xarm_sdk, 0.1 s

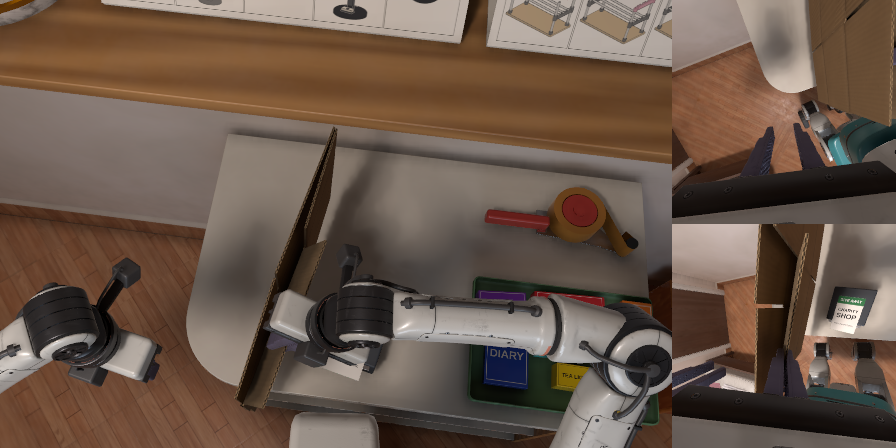R 330 83 344, 6 44 -90, -27 -86 -44, 3. L 291 282 353, 0 0 -100, -30 -96 0, 36. Base. Camera 147 1 1239, 38 0 -92, 2 -100 1
right.set_servo_cartesian([330.1, 82.5, 343.8, -154.0, 3.9, -15.3])
right.set_gripper_position(19)
left.set_servo_cartesian([291.1, 281.9, 352.8, 179.9, -0.1, -17.2])
left.set_gripper_position(239)
base.move(0.0, 0.0, 0.0)

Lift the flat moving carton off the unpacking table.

right.set_servo_cartesian([330.1, 82.2, 344.3, -153.9, 3.6, -15.4])
right.set_gripper_position(1)
left.set_servo_cartesian([290.9, 281.7, 352.9, 179.9, -0.1, -17.2])
base.move(10.4, -0.1, 5.7)
